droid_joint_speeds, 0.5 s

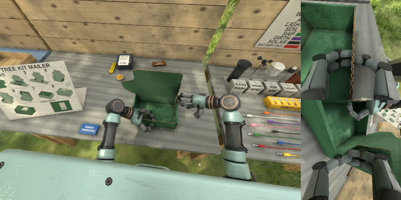R joints 3 11 113 62 -86 -66, 478 -96 131, 28 79 -54, 1 56 83, 0, tips 0 -6 129, 12 3 130, -12 3 130. L joints -7 -8 110 43 -99 9, 380 22 38, 2 -77 -63, -100 -2 -1, 0, tips 0 11 129, 12 -4 129, -12 -4 128. Torso joints 711. Base. Head 7 56. Camera 119 8 661, 55 7 -83, 12 -99 0

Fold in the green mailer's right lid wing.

[-0.19, -0.36, 0.07, -0.27, 0.26, -0.11, 1.00, 0.000, 0.000, 0.000, 0.000, 0.000, 0.000, 0.000, 0.000, 0.000, 0.00, 0.00, 0.00, 0.00, 0.00, 0.00, 1.00, 0.000, 0.000, 0.000, 0.000, 0.000, 0.000, 0.000, 0.000, 0.000, 0.000, 0.000, 0.000, 0.000, 0.00, 0.00]
